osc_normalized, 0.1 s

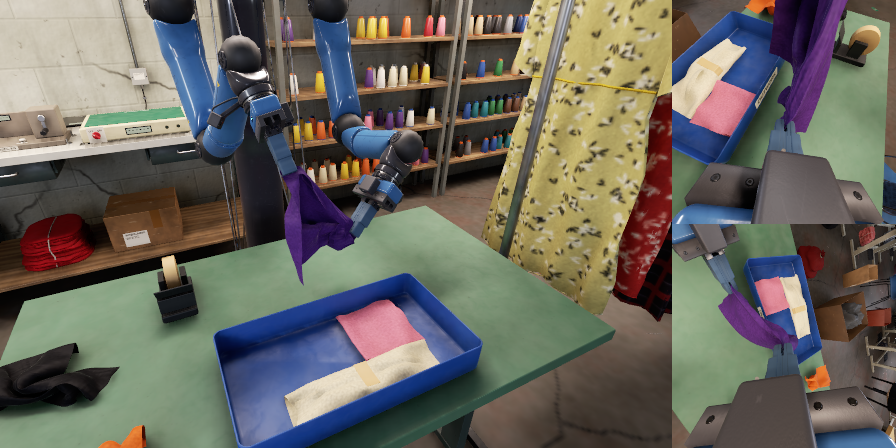R 598 -98 304, 57 16 -80, 82 -12 56, 2. L 602 42 140, 24 -70 -67, -96 -26 -7, 3. Base. Camera 1226 -285 548, -79 36 -49, 42 91 -1

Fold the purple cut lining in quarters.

[0.011, 0.004, 0.053, 0.021, -0.031, -0.006, 0.94, 0.011, -0.049, 0.013, -0.070, -0.003, 0.017, 0.94, 0.000, 0.000, 0.000]
